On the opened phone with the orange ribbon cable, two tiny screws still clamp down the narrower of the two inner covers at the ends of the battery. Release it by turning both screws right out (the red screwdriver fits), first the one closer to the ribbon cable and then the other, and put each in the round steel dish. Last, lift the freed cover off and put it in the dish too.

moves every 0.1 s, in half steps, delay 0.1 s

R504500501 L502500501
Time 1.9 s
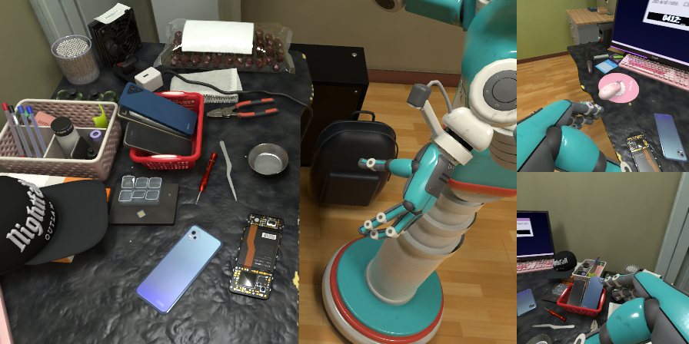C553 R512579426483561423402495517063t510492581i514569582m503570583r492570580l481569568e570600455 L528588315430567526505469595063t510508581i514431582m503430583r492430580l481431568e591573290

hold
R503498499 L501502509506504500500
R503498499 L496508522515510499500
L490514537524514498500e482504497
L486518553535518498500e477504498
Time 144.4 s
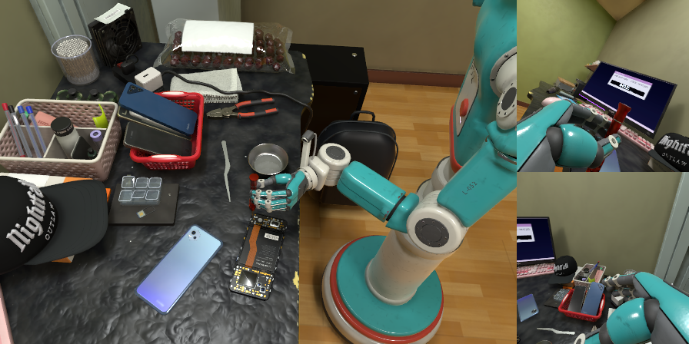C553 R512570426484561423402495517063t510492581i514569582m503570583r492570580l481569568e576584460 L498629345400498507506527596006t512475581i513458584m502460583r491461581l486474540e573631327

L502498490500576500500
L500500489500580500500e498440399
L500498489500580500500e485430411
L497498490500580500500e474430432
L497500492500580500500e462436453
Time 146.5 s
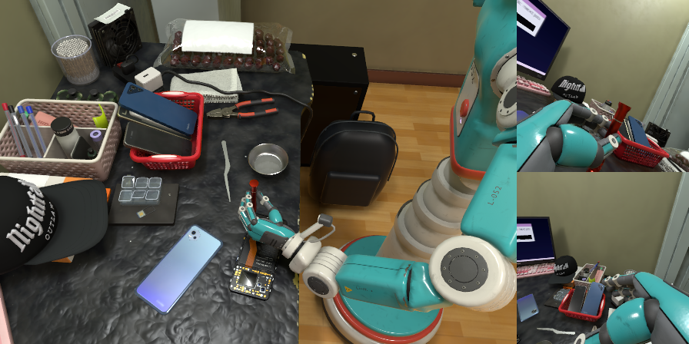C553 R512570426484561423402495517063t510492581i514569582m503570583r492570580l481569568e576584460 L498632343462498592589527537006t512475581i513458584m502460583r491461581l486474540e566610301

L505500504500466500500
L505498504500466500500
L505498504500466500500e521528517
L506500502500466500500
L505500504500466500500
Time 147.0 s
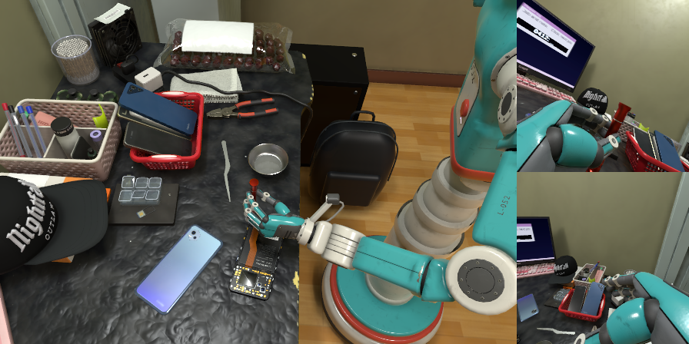C553 R512570426484561423402495517063t510492581i514569582m503570583r492570580l481569568e576584460 L498632344435498576573527563006t512475581i513458584m502460583r492461581l486474540e573617304

L505498504498466499500
L505498504498466499500
L503500503500466500500
L502500505500466500500
L502498505500466500500
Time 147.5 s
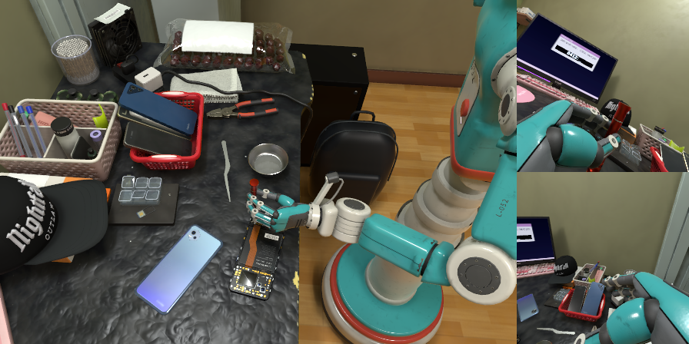C553 R512570426484561423402495517063t510492581i514569582m503570583r492570580l481569568e576584460 L498632344416499555553526581006t513475581i513458584m502460583r492461581l486474540e578626313

L503498503500466500500
L502500505500466500500
L502498505500466500500
L502498505499466502500
L503498503499466502500
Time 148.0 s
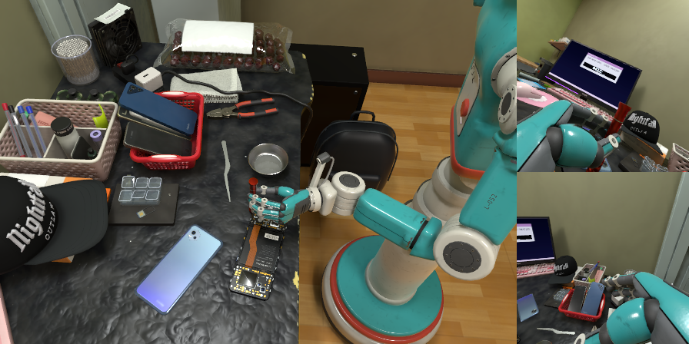C553 R512570426484561423402495517063t510492581i514569582m503570583r492570580l481569568e576584460 L498632345403499526525526593006t512475581i513458584m502460583r491461581l486474540e578632325

L501498503500466500500
L501498503500466500500e478504547
L500498504500466500500
L500500504500466500500e469498542
L501500503500466500500
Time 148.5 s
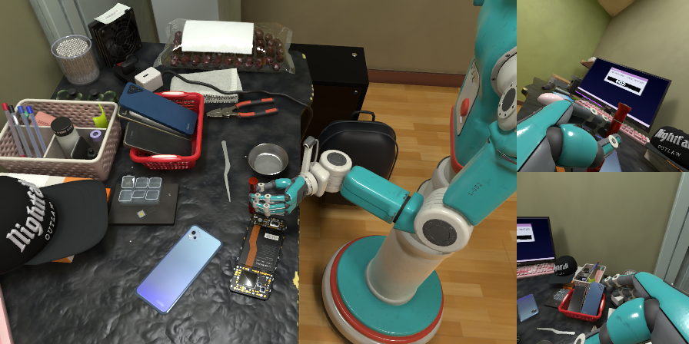C553 R512570426484561423402495517063t510492581i514569582m503570583r492570580l481569568e576584460 L497632345400499494494527596006t512475581i513458584m502460583r491461581l486474540e573633337

L499498502500468500500e467492537
L500498500500480500500
hold
hold
hold
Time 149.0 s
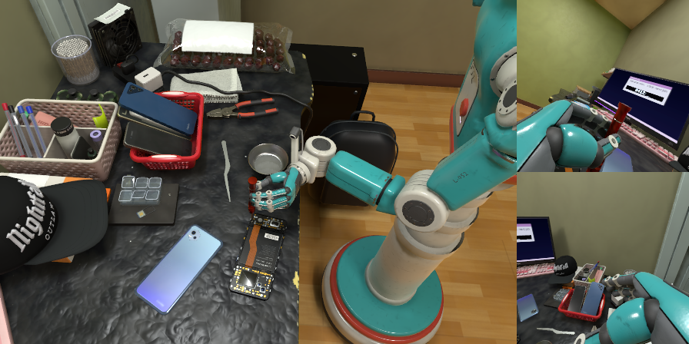C553 R512570426484561423402495517063t510492581i514569582m503570583r492570580l481569568e576584460 L497632345403499476477527593006t512475581i513458584m502460583r491461581l486474540e569632342

hold
L501500496
hold
L501500496
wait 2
L503492499
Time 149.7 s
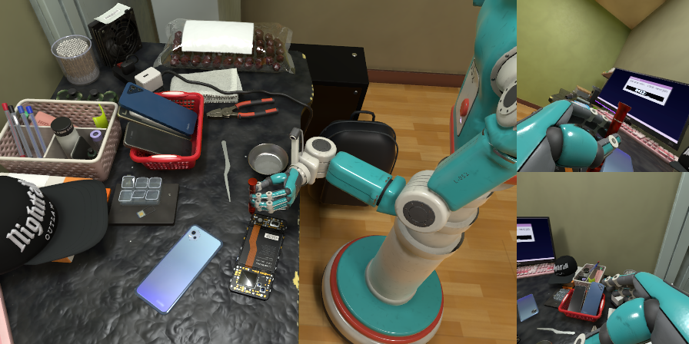C553 R512570426484561423402495517063t510492581i514569582m503570583r492570580l481569568e576584460 L497632345403499476477527593006t512475581i513458584m502460583r492461581l486474540e569632342

L503486499502502501500e495498492
L503484497502512501500
L505488493499526502500
L505492491499544502500
L504494489500560500500
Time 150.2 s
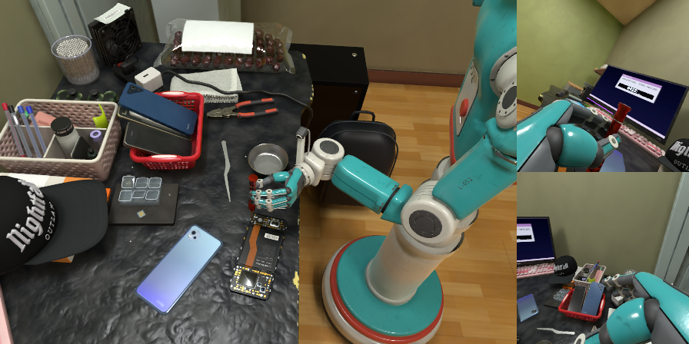C553 R512570426484561423402495517063t510492581i514569582m503570583r492570580l481569568e576584460 L497629345400498501500527596006t512475581i513458584m502460583r491461581l486474540e572632333

L502496488500572500500
L502498488500578500500e511456393
L502500490500580500500e499442397
L500498489499580502500e486434413
L497498490499578502500e474432432
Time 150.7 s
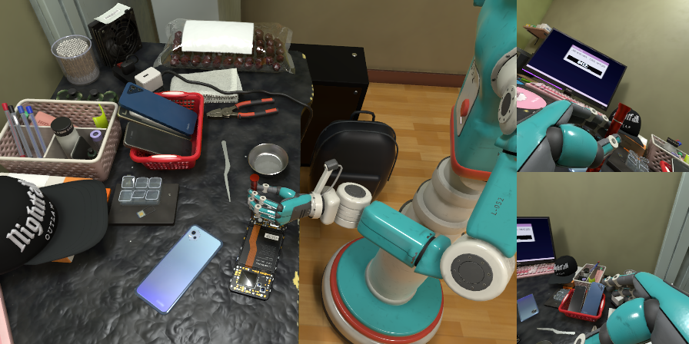C553 R512570426484561423402495517063t510492581i514569582m503570583r492570580l481569568e576584460 L498629344426498567564527572006t512475581i513458584m502460583r491461581l486474540e575620306

L495500492500578500500e460434453
L495502492500576500500e450444474
L495502492501570498500
L498504495501556498500
L501504498501542498500
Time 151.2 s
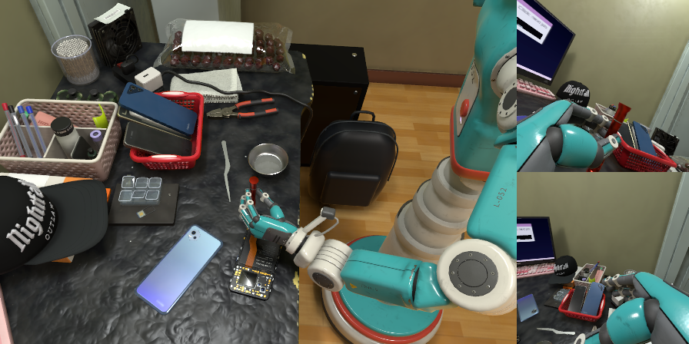C553 R512570426484561423402495517063t510492581i514569582m503570583r492570580l481569568e576584460 L497630342473498596592527527006t512475581i513458584m502460583r491461581l486474540e564607300

L502504501501524498500
L503504503
L503506503500502500500
L504506501
hold
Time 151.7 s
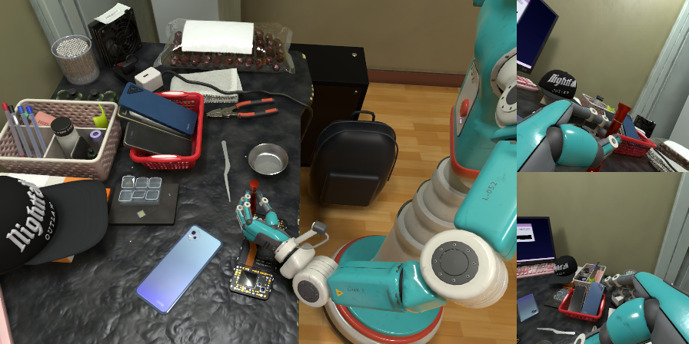C553 R512570426484561423402495517063t510492581i514569582m503570583r492570580l481569568e576584460 L497632343484499599595526516006t512475581i513458584m502460583r491461581l486474540e561608302

hold
hold
L502494501
L502490501
L504492501
L505498504
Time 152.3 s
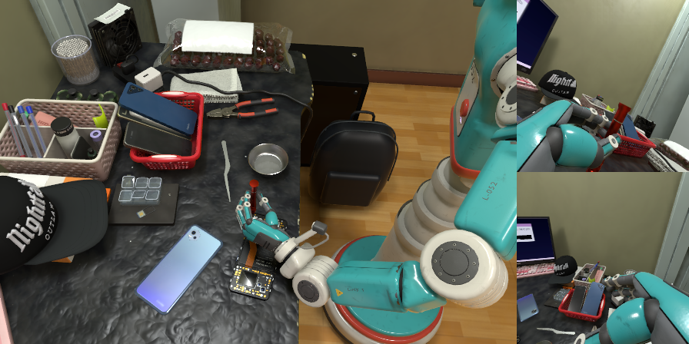C553 R512570426484561423402495517063t510492581i514569582m503570583r492570580l481569568e576584460 L497631343483499599595526516006t512475581i513458584m502460583r491461581l486474540e561607302

L505502504
L504504501
L504504501
hold
hold
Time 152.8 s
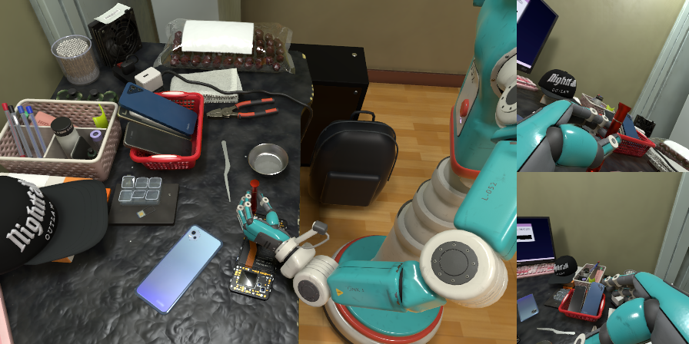C553 R512570426484561423402495517063t510492581i514569582m503570583r492570580l481569568e576584460 L498632343483499599595526516006t512475581i513458584m502460583r491461581l486474540e561608302

hold
L504498500500486500500
L504498500500472500500
L506498500500466500500
L507500503500466500500
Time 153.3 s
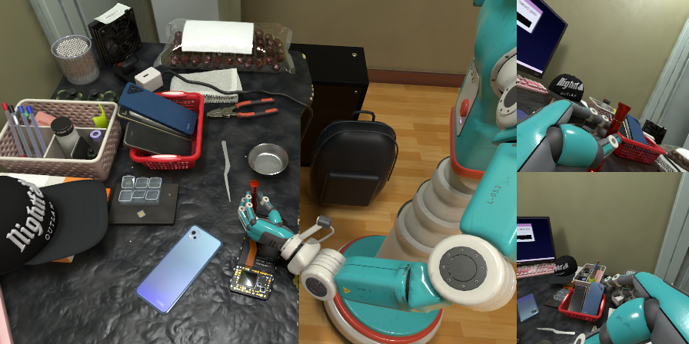C553 R512570426484561423402495517063t510492581i514569582m503570583r492570580l481569568e576584460 L498632343468499595591526532006t512475581i513458584m502460583r491461581l486474540e565609301

L507500505500466500500
L505498504500466500500
L505498504500466500500
L505498504500466500500
L506498502498466499500e519532522
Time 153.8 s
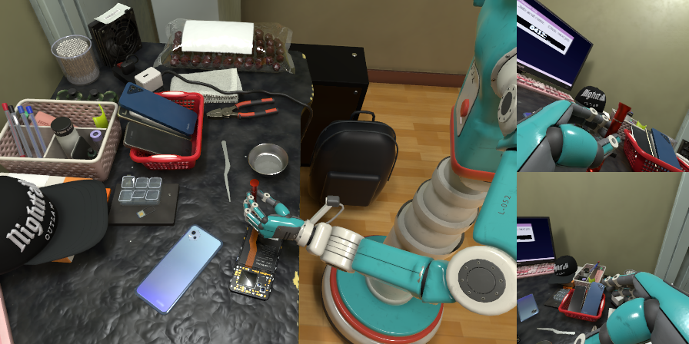C553 R512570426484561423402495517063t510492581i514569582m503570583r492570580l481569568e576584460 L498632343438499578575526561006t512475581i513458584m502460583r491461581l486474540e573616303

L505500504497466501500
L505500504499466502500
L503498503500466500500
L503498503500464500500
L502498505500464500500
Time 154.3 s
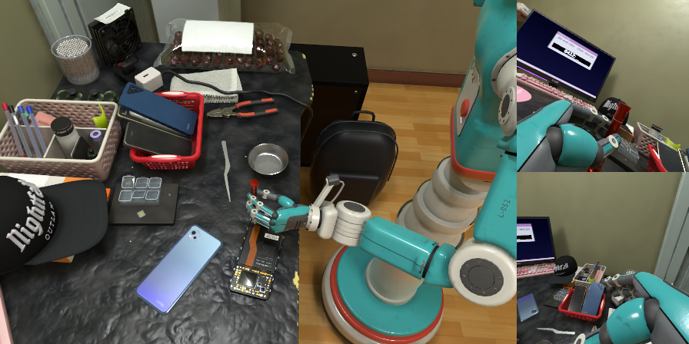C553 R512570426484561423402495517063t510492581i514569582m503570583r492570580l481569568e576584460 L498632344418499557555526579006t512475581i513458584m502460583r491461581l486474540e578625311

L502500505500466500500
L503500503500466500500
L505498504500466500500
L502498505500466500500
L502498505500468500500
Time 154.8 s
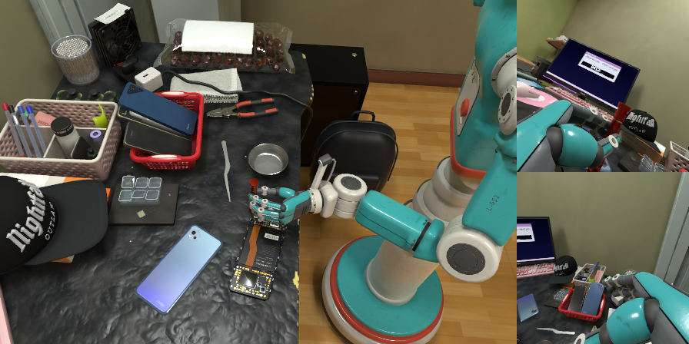C553 R512570426484561423402495517063t510492581i514569582m503570583r492570580l481569568e576584460 L498632345403499526525526593006t512475581i513458584m502460583r491461581l486474540e579631323

L501500503500466500500e483510545
L501500503499466502500
L500498504499466502500
L500498504500466500500e475502544
L501498503500466500500e467496537
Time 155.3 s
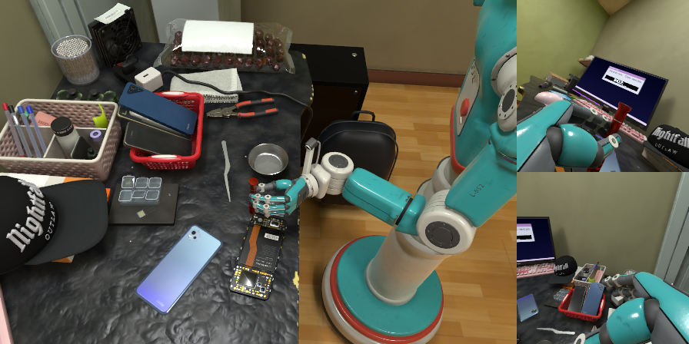C553 R512570426484561423402495517063t510492581i514569582m503570583r492570580l481569568e576584460 L497632345400499494494527596006t512475581i513458584m502460583r491461581l486474540e574633335

L501500503500468500500e464492533
L499500502500470500500
L500498500500480500500e474492522
hold
hold
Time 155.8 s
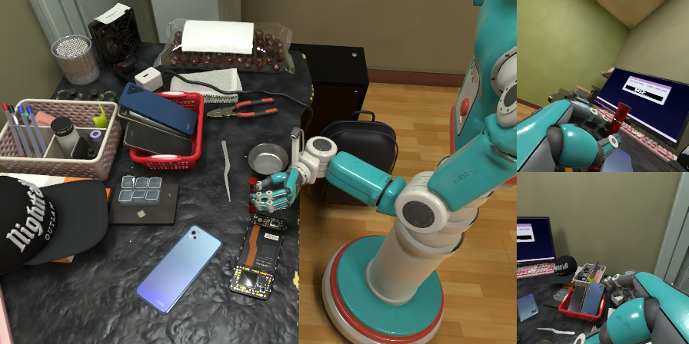C553 R512570426484561423402495517063t510492581i514569582m503570583r492570580l481569568e576584460 L497632345403499477477527593006t512475581i513458584m502460583r491461581l486474540e568632341

L501498496502500501500
L503498499
L502492501
L503486499500502500500
L503486497500512500500e501500475
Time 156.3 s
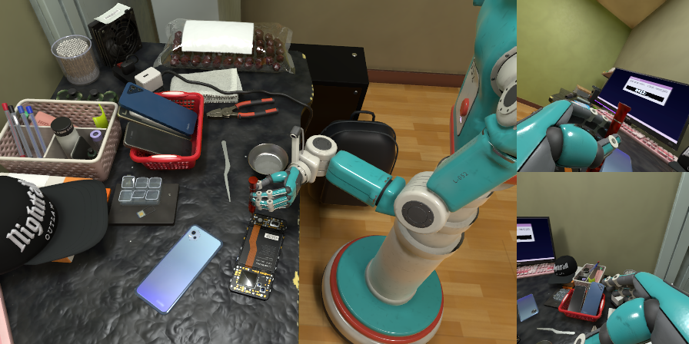C553 R512570426484561423402495517063t510492581i514569582m503570583r492570580l481569568e576584460 L497630345402499478478526594006t512475581i513458584m502460583r491461581l486474540e568632341

L505488493500526500500
L504492491500544500500
L504494489500560500500
L504498489500572500500
L502498488500578500500
